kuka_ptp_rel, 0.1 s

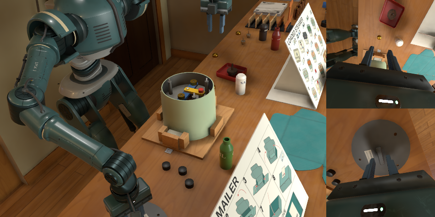R joints 78 59 -96 60 -87 72 26, 511 -495 32, 1 1 -100, -42 -91 -1, 32. L joints 114 58 -102 108 -76 94 -41, 427 267 255, 0 1 -100, 100 -1 0, 38. Torso joints 387. Base. Camera 883 -836 761, -45 66 -60, 86 50 -10

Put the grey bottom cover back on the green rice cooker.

R: PTP_REL {A1 -1.08, A2 -0.62, A3 -0.08, A4 -0.99, A5 0.21, A6 -1.09, A7 -0.16}
L: PTP_REL {A1 -0.38, A2 0.11, A3 -0.44, A4 0.28, A5 -0.44, A6 -0.68, A7 0.05}
SET_torso({t1 5.1})
